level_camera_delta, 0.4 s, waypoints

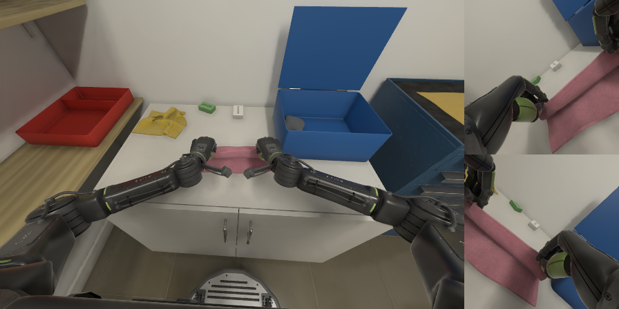R 108 512 452, -6 88 46, -17 -47 87, 0, tips 12 51 120, 19 54 125, 3 56 125, -12 50 122, -27 53 109. L -81 511 453, 5 88 47, -14 47 -87, 0, tips 14 -55 118, 24 -57 126, 4 -50 123, -13 -49 122, -28 -51 110. Base. Head 3 49. Camera 582, 0 75 66, 100 0 0

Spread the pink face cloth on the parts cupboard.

R499531471501500500500t507520488i501483493m502491496r500500500l500500500 L500531472502500500500t505484490i495520491m501504498r500500500l500500500 B500500500 E500500
